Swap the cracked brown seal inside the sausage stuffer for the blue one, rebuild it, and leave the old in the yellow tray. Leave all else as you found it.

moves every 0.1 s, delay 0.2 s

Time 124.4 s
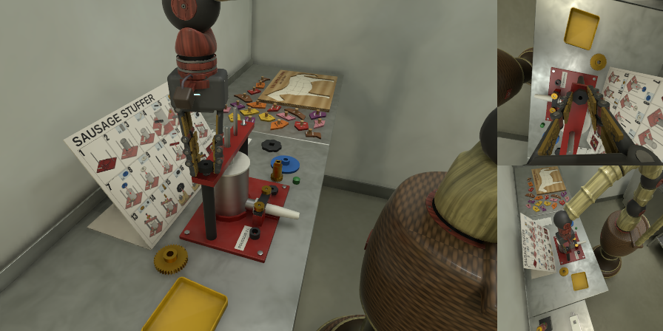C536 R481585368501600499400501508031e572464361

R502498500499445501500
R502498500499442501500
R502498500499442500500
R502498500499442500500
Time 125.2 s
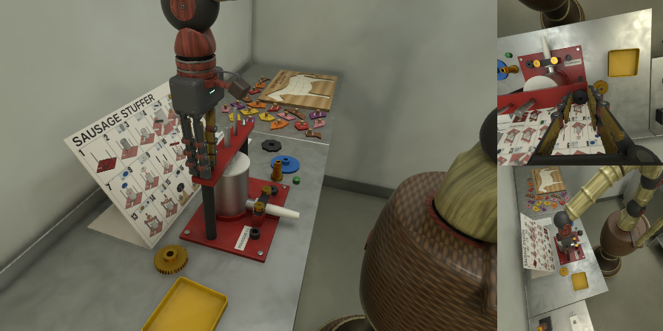C536 R481584368501600500477500403031e572464361

R503498500498442500500
R503498500498442500500
R503498500499442500500
R503498500499442500500
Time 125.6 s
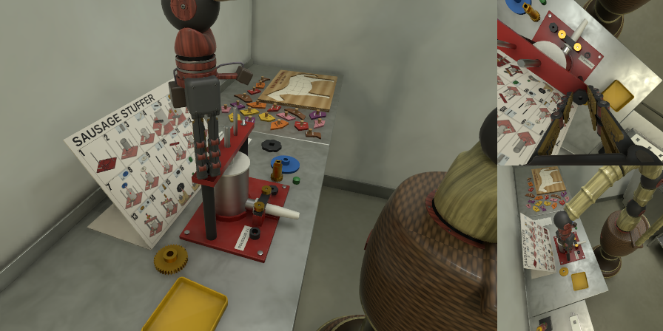C536 R480584368500600500555500416030e573464361

R503499500500442500500
R503499500500442500500
R503499501500442500500
R503498501499442500500
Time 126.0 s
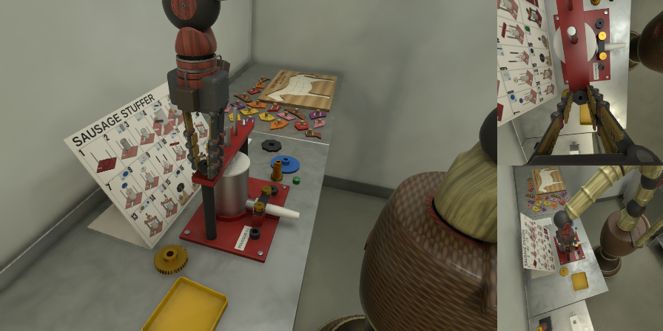C536 R480584368500600499596500472030e573464361

R503498501499442499500
R503498501500442500500
R503499501500442500500
R503498501499446500500
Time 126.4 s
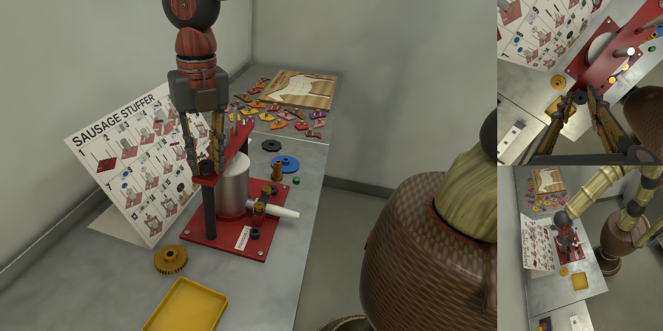C536 R481584368500600499586500551030e573464361

R503497501500464500500
R503495501500485500500
R503492501
R502490501
